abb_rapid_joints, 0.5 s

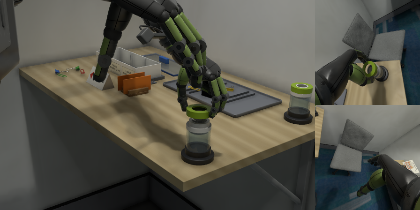R joints 84 72 -49 128 -100 97 -129, 397 -291 316, 0 0 -100, 100 0 0, 96, tips 15 -12 123, 21 106 124, 4 106 125, -13 107 122, -28 104 102. L joints 101 37 -113 111 57 -50 64, 497 77 121, 0 0 -100, -90 43 0, 49, tips 15 -15 124, 24 -80 125, 6 -79 125, -10 -43 56, -22 -41 51. Torso joints 406. Base. Camera 416 -818 481, -1 93 -37, 100 1 0
T_ROB_R: MoveAbsJ [84.0,72.5,-48.6,128.2,-99.7,97.0,-129.4], vmax, fine, tool0;
T_ROB_R: g_MoveTo 96.0;
T_ROB_R: Set_thumb [14.9,-12.0,123.1];
T_ROB_R: Set_index [21.1,105.6,124.2];
T_ROB_R: Set_middle [3.9,106.3,125.3];
T_ROB_R: Set_ring [-12.5,106.7,121.6];
T_ROB_R: Set_little [-28.1,104.4,102.2];
T_ROB_L: MoveAbsJ [100.9,36.9,-112.7,111.0,57.5,-50.1,64.4], vmax, fine, tool0;
T_ROB_L: g_MoveTo 49.3;
T_ROB_L: Set_thumb [14.7,-15.1,124.3];
T_ROB_L: Set_index [23.6,-79.8,125.4];
T_ROB_L: Set_middle [6.3,-79.2,125.3];
T_ROB_L: Set_ring [-10.0,-43.1,55.9];
T_ROB_L: Set_little [-21.9,-41.4,50.6];
Set_torso [405.8];
Set_base [0.0,0.0,0.0];

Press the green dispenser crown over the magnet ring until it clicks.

T_ROB_L: MoveAbsJ [99.4,36.3,-114.0,110.3,54.9,-48.8,65.9], vmax, fine, tool0;
T_ROB_L: g_MoveTo 34.1;
T_ROB_L: Set_thumb [15.1,-29.0,122.4];
T_ROB_L: Set_index [22.6,-73.5,124.7];
T_ROB_L: Set_middle [6.4,-71.0,123.2];
T_ROB_L: Set_ring [-10.4,-42.8,56.5];
T_ROB_L: Set_little [-21.5,-41.4,50.5];
